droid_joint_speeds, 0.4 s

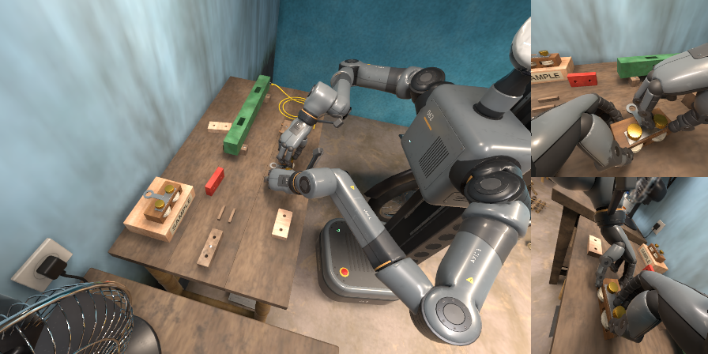R joints 53 56 -51 128 59 -70 35, 512 -29 55, -1 -1 -100, 72 69 -1, 23, tips 17 28 123, 25 65 125, 6 70 125, -13 41 64. L joints 45 64 -51 125 62 -51 74, 535 41 29, -20 -54 -82, -98 16 14, 43, tips 17 -17 123, 26 -76 125, 6 -77 125, -14 -43 56. Torso joints 550. Base. Camera 608 555 674, -1 -62 -78, -100 -6 6

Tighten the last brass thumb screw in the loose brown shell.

[0.15, -0.09, 0.17, -0.51, 1.31, -0.03, -2.06, 0.87, 0.000, 0.015, 0.000, 0.000, -0.016, 0.000, 0.000, -0.018, -0.003, 0.000, 0.000, 0.008, 0.00, 0.00, 0.00, 0.01, -0.01, 0.00, 0.01, 0.71, 0.000, 0.000, 0.000, 0.000, 0.000, 0.000, 0.000, 0.000, 0.000, 0.000, 0.000, 0.000, 0.000, 0.000, 0.000, 0.000]
